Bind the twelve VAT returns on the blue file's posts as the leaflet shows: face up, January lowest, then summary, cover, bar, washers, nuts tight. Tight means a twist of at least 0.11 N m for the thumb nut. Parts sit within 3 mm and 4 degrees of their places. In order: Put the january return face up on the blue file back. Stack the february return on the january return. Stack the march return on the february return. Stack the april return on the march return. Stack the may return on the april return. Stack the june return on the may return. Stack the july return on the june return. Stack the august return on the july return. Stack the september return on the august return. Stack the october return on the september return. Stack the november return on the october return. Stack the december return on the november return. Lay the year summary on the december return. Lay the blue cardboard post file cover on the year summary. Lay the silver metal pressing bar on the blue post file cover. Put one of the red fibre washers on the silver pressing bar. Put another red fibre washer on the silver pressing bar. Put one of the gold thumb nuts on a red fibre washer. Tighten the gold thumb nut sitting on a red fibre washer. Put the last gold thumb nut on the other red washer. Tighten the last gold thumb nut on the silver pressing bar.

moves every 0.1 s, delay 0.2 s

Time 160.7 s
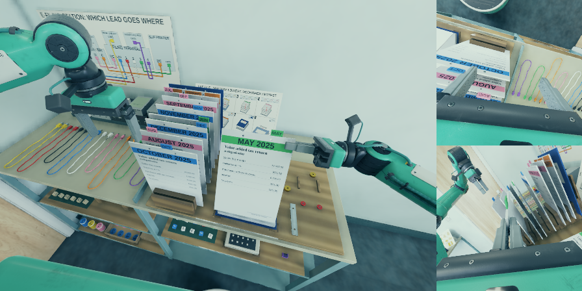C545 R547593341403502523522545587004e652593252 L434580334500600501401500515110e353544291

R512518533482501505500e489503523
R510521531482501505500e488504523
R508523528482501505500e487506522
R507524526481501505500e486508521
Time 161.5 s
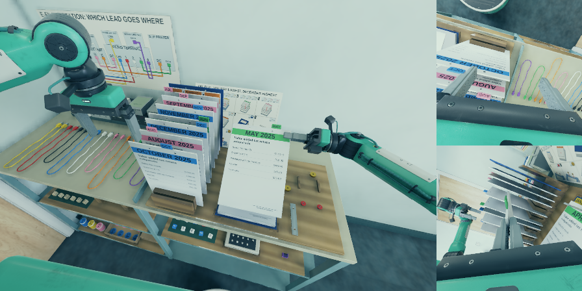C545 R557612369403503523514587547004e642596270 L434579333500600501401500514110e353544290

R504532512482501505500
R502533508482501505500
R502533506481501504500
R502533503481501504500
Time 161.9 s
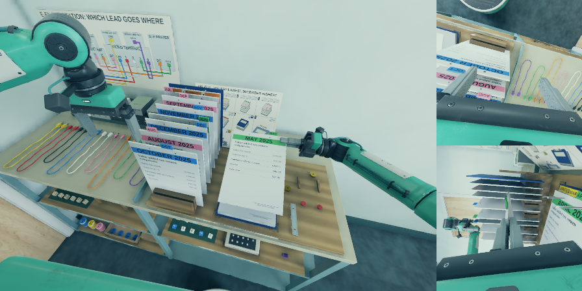C545 R559626377403503524508597521004e636601277 L434579333500600501401500515110e353544290

R501530502483501504500
R500522501488501503500
R501513500492500502500
R500505499496500502500
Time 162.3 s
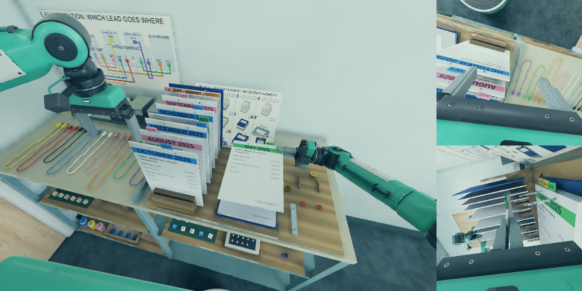C545 R560641379403504524502600494004e630605281 L434579333500600501401500515110e353544290

R500500499
hold
hold
R500500499
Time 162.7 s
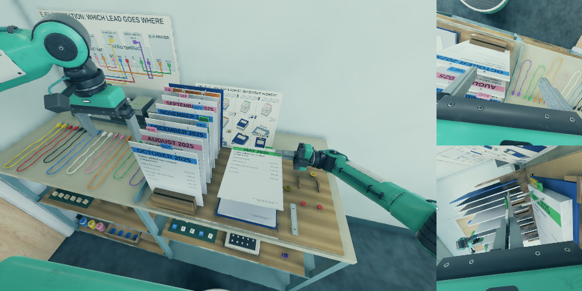C545 R560645379403504524501599487004e628607281 L434579333500600501401500515110e353544290

R500503499
R500506499
R500507499e493502505
R500508499
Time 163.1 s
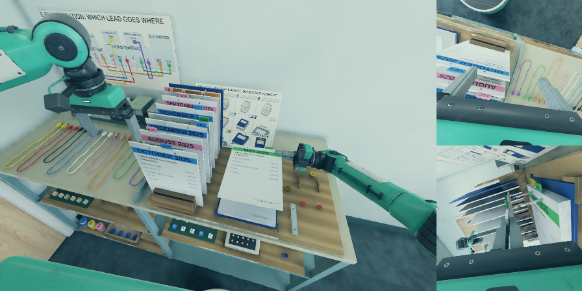C545 R560646379403504524501599487004e627607282 L434579333500600501401500514110e353544290

R500509500
R500509500499501501500
R500506500
R500503498501501500500
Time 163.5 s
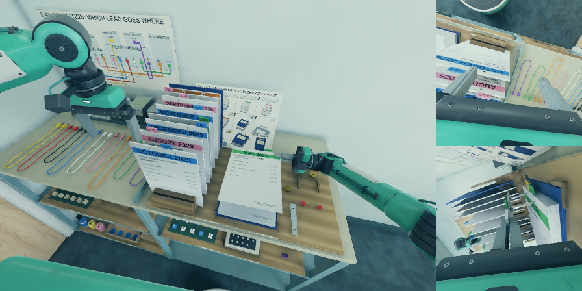C545 R560650379403504523501599487004e625609283 L434580333500600501401500515110e353544290

R500502496503501500500
R500501497509501499500
R500501499513500497500
R500500499509500498500
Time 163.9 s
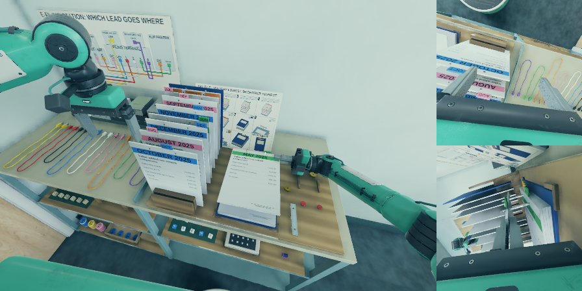C545 R560652379403504525501599490004e625610282 L434580333500600501401500514110e353544290

hold
hold
hold
R500498499501500500540
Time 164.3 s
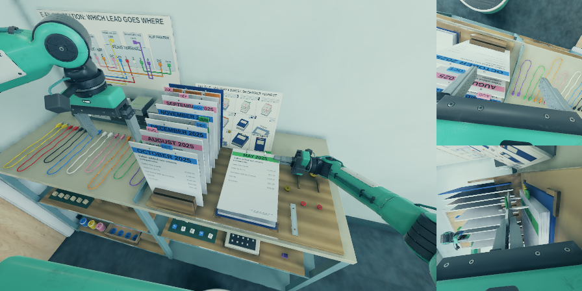C545 R560653379403504525504600503004e624611282 L434580333500600501401500515110e353544290

R500498499501500500540
R501499499500500501540
R500500499499500501534
R500499499
hold
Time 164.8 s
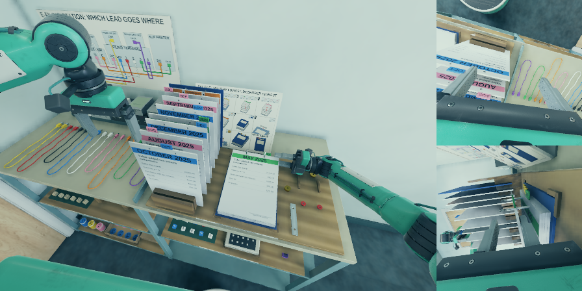C545 R560653379403504525505600504045e624611282 L434580333500600501401500514110e353544290

hold
hold
R502499498
R506498497
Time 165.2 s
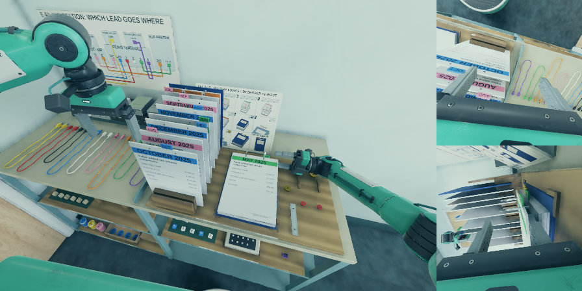C545 R560653379403503525504600503061e624611282 L434580333500600501401500514110e353544290

R512498496
R518498494
R519499494
R515499495
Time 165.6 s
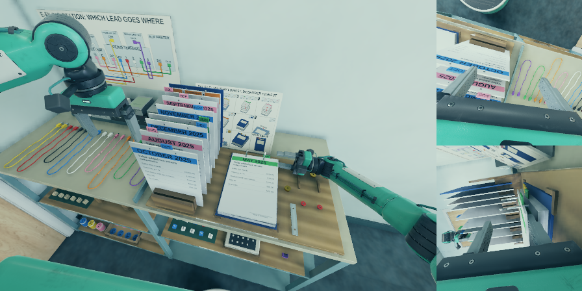C545 R562653378403503525504600503061e625611281 L434580333500600501401500515110e354544290

R508496497501500500496
R504491498503500499500
R503481498507500498490
R502471497510499497500
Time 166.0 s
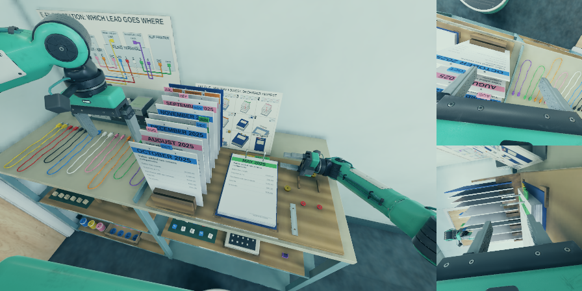C545 R569652377403503525504600503057e627610280 L434580333500600501401500515110e353544290

R495467494513499497496
R483469492516500496500e512491493
R473473491518500496496e508494494
R469475491518499496500
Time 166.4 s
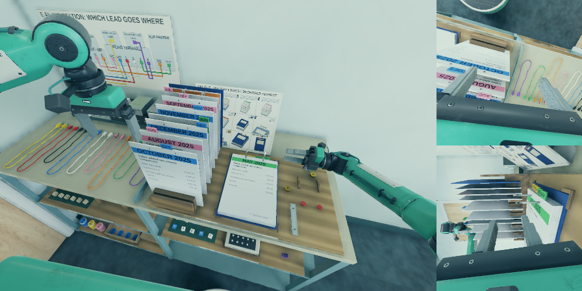C545 R568642376403503525508598518043e632606276 L434580333500600501401500515110e353544290

R468477491517499496497
R467477491517500496500
R467477490518500496497
R468477490518499496500
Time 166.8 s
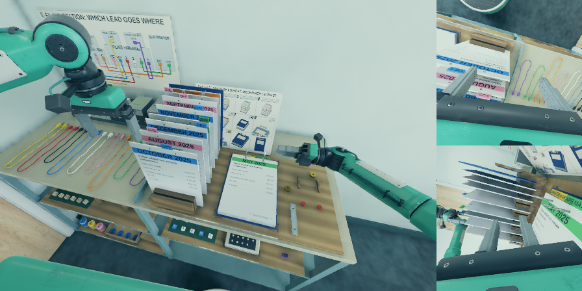C545 R556631373403503525514589543036e636605274 L434580334500600501401500514110e353544290

R468476490518499496497
R468477490518499496500
R468477490517499496497
R468477490517500497500
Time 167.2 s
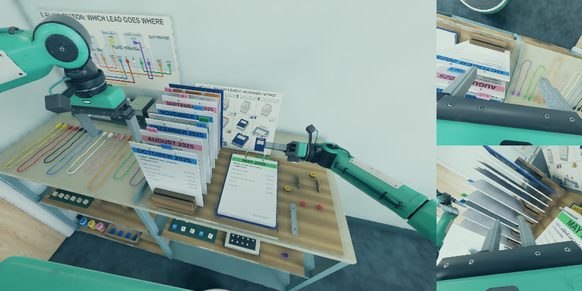C545 R541621369403502525519573566030e635606273 L434580334500600501401500514110e353544290

R468477490518500497496
R468477490518500496500
R468476491517499496497e493495514
R468476490517499496500e492494515
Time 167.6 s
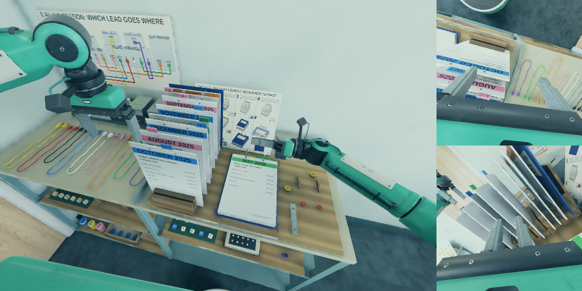C545 R527612365403501525522552583023e633607275 L434580334500600501401500515110e353544290

R468477490518500496497
R467477490518500496500
R468480492516499496500
R467484497515499496500
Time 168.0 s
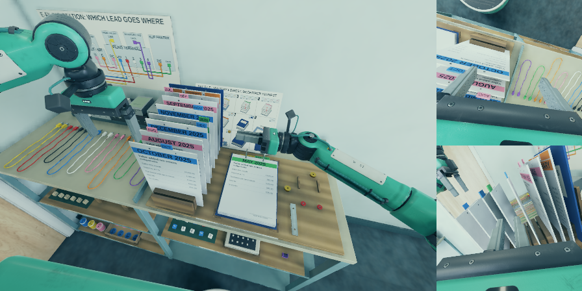C545 R513602361403500524523526594017e630605281 L434580334500600501401500515110e354544290

R472491500512500497500
R480496501508500498500
R490498501504500499500
R497499499
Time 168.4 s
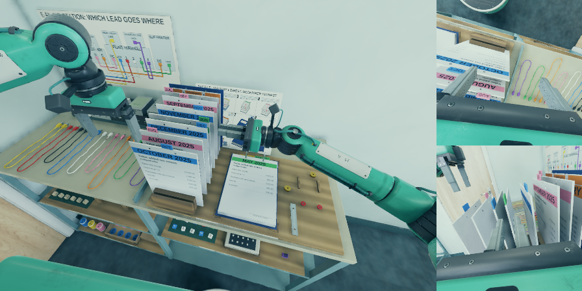C545 R499595360403500523523504597017e624603289 L434580334500600501401500514110e354544290

hold
hold
R501499499
hold
